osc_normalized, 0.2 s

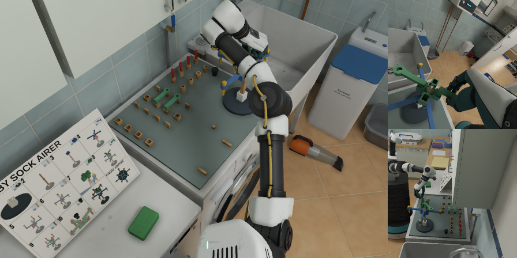R 276 -767 1160, 4 -12 -99, -91 -42 1, 9, tips 14 33 125, 24 58 126, 6 58 126, -10 43 56, -22 41 51. Base. Camera 97 148 1901, 25 -56 -79, -91 -40 0

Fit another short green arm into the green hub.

[-0.001, 0.001, -0.057, 0.007, 0.020, -0.028, 1.00, 0.000, 0.000, 0.000, 0.000, 0.000, 0.000, 0.000, 0.000, 0.000, 0.000, 0.000, 0.000, 0.000, 0.000, 0.000, 0.000, 0.000, 0.000]
